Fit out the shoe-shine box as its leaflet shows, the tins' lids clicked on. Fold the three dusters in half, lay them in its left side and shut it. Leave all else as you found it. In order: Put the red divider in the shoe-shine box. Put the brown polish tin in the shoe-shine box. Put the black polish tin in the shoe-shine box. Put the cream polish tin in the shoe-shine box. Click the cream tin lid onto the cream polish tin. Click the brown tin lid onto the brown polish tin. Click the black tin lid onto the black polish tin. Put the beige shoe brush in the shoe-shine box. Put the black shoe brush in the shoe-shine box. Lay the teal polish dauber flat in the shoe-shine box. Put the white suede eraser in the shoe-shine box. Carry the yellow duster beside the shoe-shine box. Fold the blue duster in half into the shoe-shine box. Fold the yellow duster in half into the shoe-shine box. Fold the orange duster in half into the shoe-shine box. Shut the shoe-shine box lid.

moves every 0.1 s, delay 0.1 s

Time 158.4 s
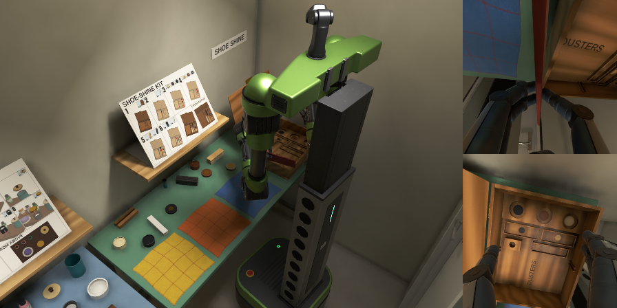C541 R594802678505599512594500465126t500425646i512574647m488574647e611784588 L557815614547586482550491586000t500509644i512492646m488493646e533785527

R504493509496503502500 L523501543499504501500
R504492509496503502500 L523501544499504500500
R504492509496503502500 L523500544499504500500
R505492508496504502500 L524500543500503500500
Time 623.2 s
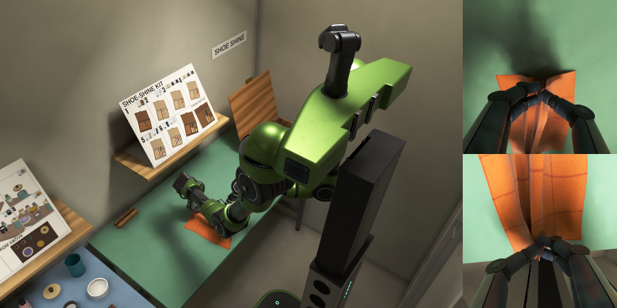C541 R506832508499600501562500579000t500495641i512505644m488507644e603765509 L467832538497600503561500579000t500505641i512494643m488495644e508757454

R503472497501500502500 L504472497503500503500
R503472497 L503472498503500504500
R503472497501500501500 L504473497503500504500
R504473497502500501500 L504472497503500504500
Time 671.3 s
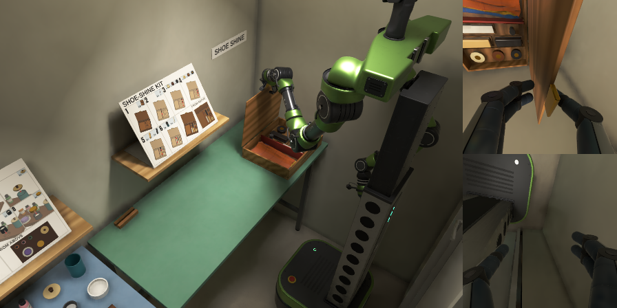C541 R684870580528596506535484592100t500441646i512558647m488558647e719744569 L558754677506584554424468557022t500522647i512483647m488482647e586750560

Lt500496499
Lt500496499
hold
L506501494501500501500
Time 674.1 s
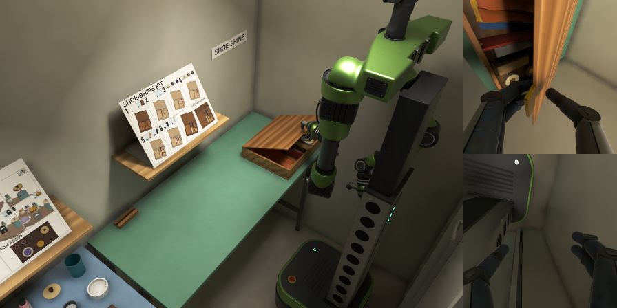C541 R684870581528596506535484592100t500441646i512558647m488558647e719744570 L605799641477560576446427541018t500518645i512483647m488482647e597765511

L506522494503500503500
L504518495
L503513497502500502500
L501508498
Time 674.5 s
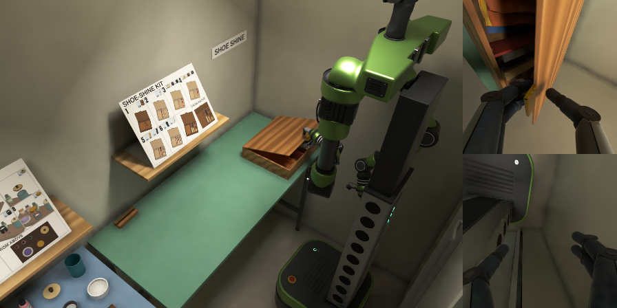C541 R684870581528596506535484592100t500441646i512558647m488558647e719744570 L607806639475557578448424539018t500518645i512483647m488483647e598765512

hold
L500501499
Lm500503499
hold
hold
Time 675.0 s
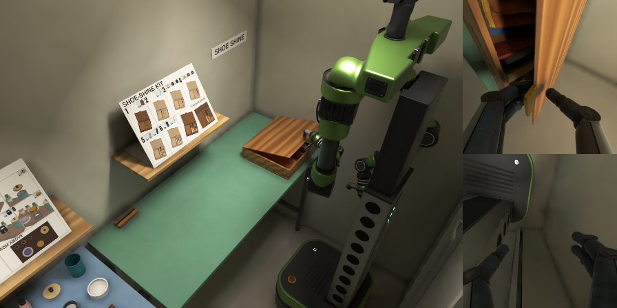C541 R684870580528596506535484592100t500441646i512558647m488558647e719744570 L608808639474556579449423538018t500518645i512483647m488483646e598765513

hold
hold
L499500500
hold
hold
L499500500
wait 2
L501503499
L503506497501500501500
L506511494
L509514493502500502500
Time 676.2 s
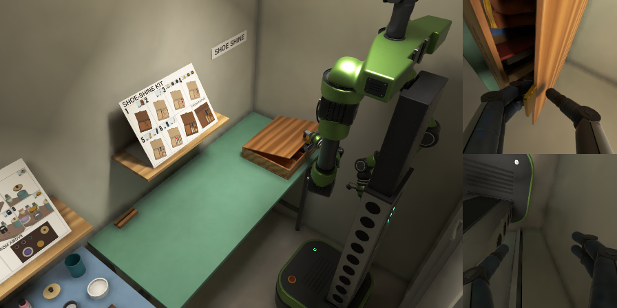C541 R684870581528596506535484592100t500441646i512558647m488558647e719744570 L608810638474555579450422538018t500518645i512483647m488483646e598765513

L510516492502500503500
L510517492502500503500
L509518492502500503500m500502500
L508519492502500502500
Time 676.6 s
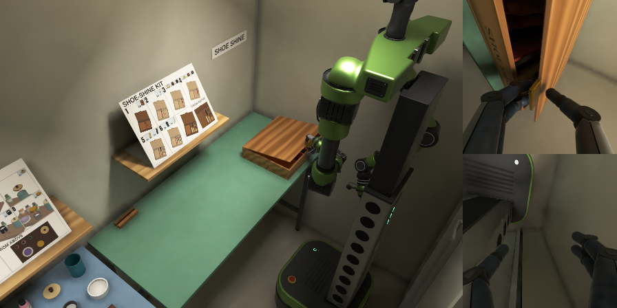C541 R684870581528596506535484592100t500441646i512558647m488558647e719744570 L612816636472553580453420536018t500518645i512483647m488483647e599765515

L506518494502500502500
L505517495502500502500
L503515497502500502500m500502499
L502515497502501502500
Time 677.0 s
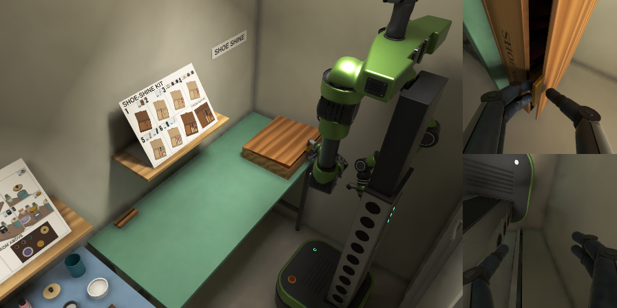C541 R684870581528596506535484592100t500441646i512558647m488558647e719744570 L614822634470550581455417534018t500518645i512483647m488483647e601765518

L501513499
L500512499501500502500
L500510499
L500510499501500501500
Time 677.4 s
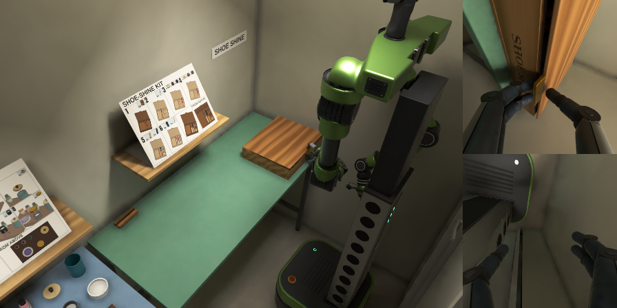C541 R684870581528596506535484592100t500441646i512558647m488558647e719744570 L614826634470548582457416533018t500518645i512483647m488483647e603764522

L500508499501500501500
L499507499m500501499
L499505499
L499504499m500499500
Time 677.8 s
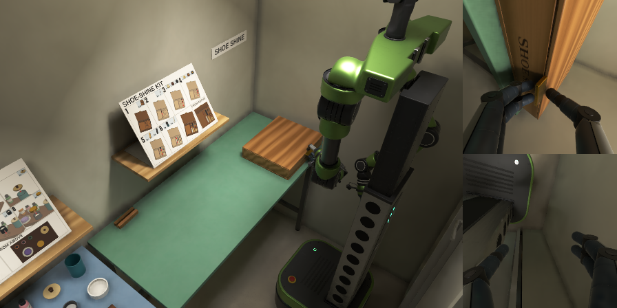C541 R684870581528596506535484592100t500441646i512558647m488558647e719744570 L614829634469547583458415532017t500518645i512483647m488485646e605764524

L499503500
hold
hold
hold
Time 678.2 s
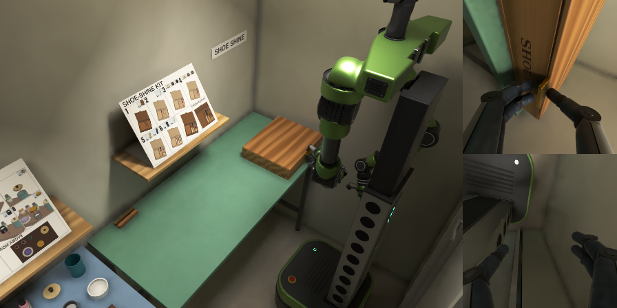C541 R684870580528596506535484592100t500441646i512558647m488558647e719744570 L614829634469547583458415532019t500519645i512483647m488484646e605764525

hold
L502499495t500503500i500497500m500496500
L504499490t500505500i500496500m500495500
L506498483t500511500i500491500m500490501
L507496479t500504500i500496500m500496501
L506494475t500509500i500490500m500490500
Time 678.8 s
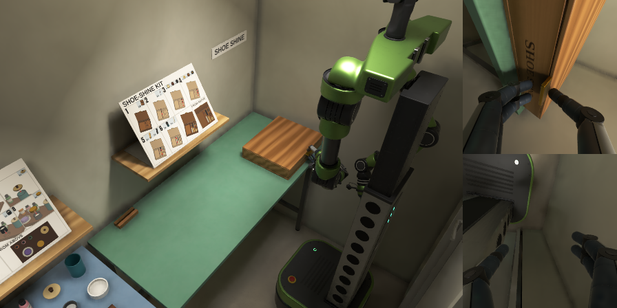C541 R684870581528596506535484592100t500441646i512558647m488558647e719744570 L616829631469547583458415532032t500526646i512477647m488477647e604764521

L503493474t500503500i500495500m500496500
L499490475t500510500i500488500m500488500
L497487476t500503500i500496500m500496500
L495483478t500510500i500490500m500490500
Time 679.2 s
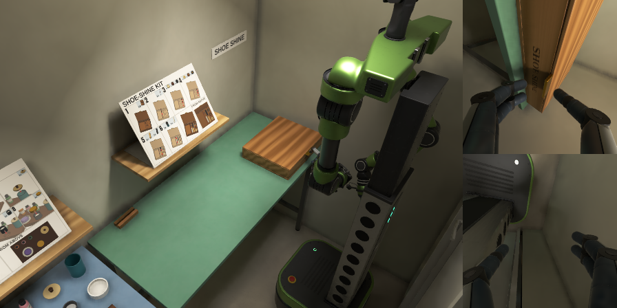C541 R684870580528596506535484592100t500441646i512558647m488558647e719744570 L617826622469547583458415532048t500533646i512468647m488468647e599765513

L494481480t500503500i500497500m500497500
L492481481t500510500i500489500m500489500
L492480482t500503500i500496500m500496500
L490480483t500510500i500489500m500489500
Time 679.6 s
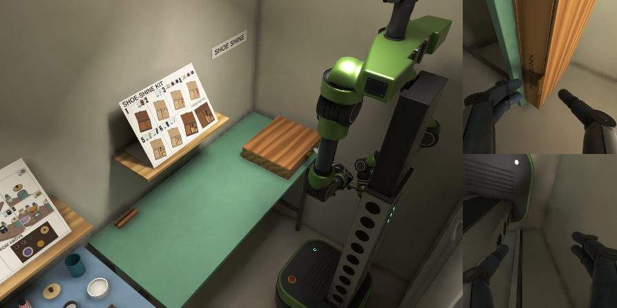C541 R684870580528596506535484592100t500441646i512558647m488558647e719744570 L615820615469547583458415532064t500541646i512460647m488460647e592765505

L490479485t500504500i500497500m500496500
L489479486t500511500i500489500m500489500
L490478486501500501500t500504500i500496500m500496500
L489478486t500511500i500489500m500489500
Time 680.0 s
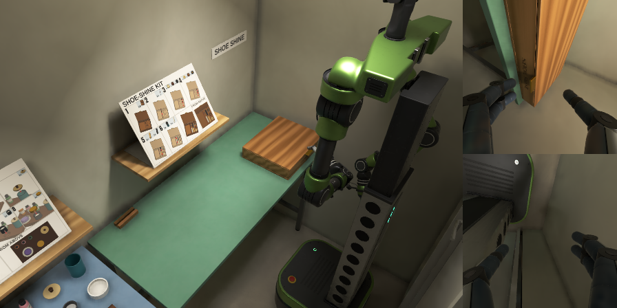C541 R684870580528596506535484592100t500441646i512558647m488558647e719744570 L612813610469547583458415532081t500550646i512452647m488452647e586763498

L489478487t500505500i500495500m500495500
L490479488t500512499i500488499m500488499
L491481490t500505499i500495499m500495499
L493485492t500512500i500488500m500488500
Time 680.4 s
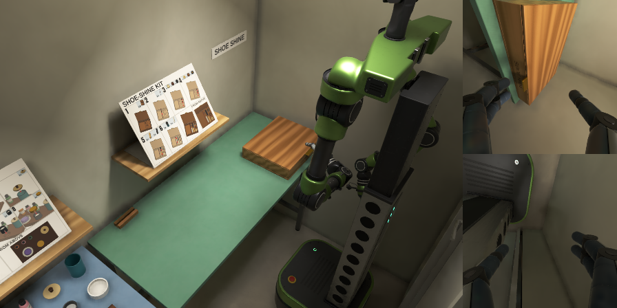C541 R684870580528596506535484592100t500441646i512558647m488558647e719744570 L608806605469546583458415532101t500559646i512442647m488442647e581762492

L494488494t500511500i500489500m500489500
hold
hold
hold
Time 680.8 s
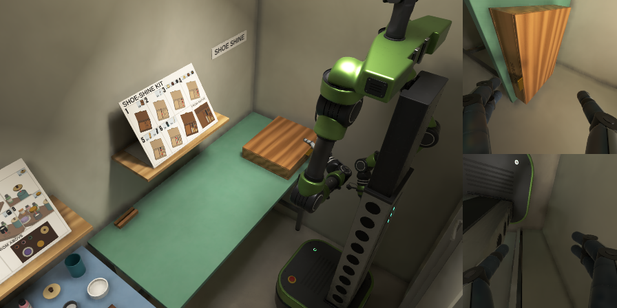C541 R684870580528596506535484592100t500441646i512558647m488558647e719744570 L607802603469546583458415532124t500571645i512430647m488430647e579761490

hold
hold
hold
hold
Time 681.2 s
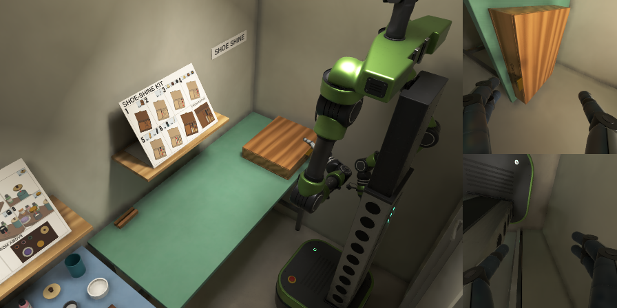C541 R684870580528596506535484592100t500441646i512558647m488558647e719744570 L607802603469546583458415532125t500572645i512430647m488430647e579761490

hold
hold
hold
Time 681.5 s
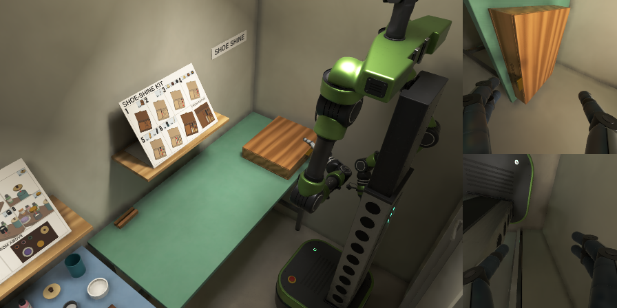C541 R684870580528596506535484592100t500441646i512558647m488558647e719744570 L607802603469546583458415532125t500572645i512430647m488430647e579761490

hold
hold
hold
hold
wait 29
done
